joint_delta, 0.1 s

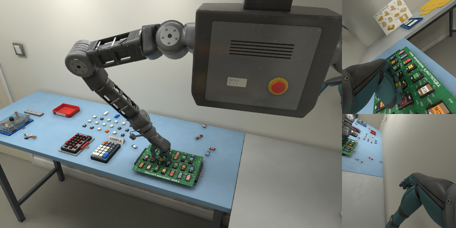R joints -5 127 -36 128 3 17 76, 352 -382 308, 1 -1 -100, 64 77 0, 96, tips 15 -12 123, 21 106 124, 4 106 125, -13 107 122. L joints -29 80 -44 113 106 -22 -106, 110 311 27, 0 0 -100, 9 100 0, 4, tips 18 -33 106, 18 -60 108, 7 -44 66, -10 -41 59. Torso joints 577. Base. Camera -721 81 803, 83 19 -52, 23 -97 1

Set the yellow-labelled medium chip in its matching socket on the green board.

L501491500492499500499497t500499499i500502499m500500500r500500500
